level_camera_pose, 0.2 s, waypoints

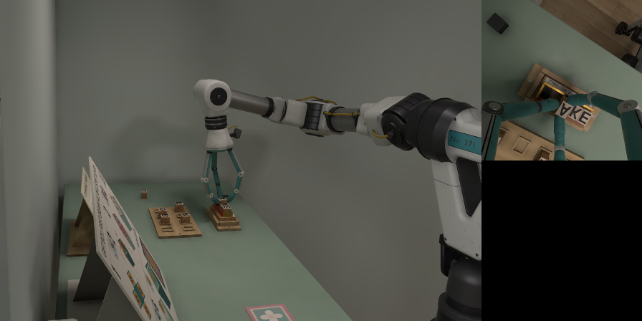R -15 467 1316, 14 99 2, 32 -3 -95, 16, tips 0 -11 197, 16 6 198, -15 5 198. Base. Camera 1331, 2 26 97, 100 -8 0
R496617579514599502532497405016t500500500i500500500m500500500 B500500500

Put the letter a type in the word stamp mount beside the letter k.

R496618578514599501532496405002i491498498m509498498
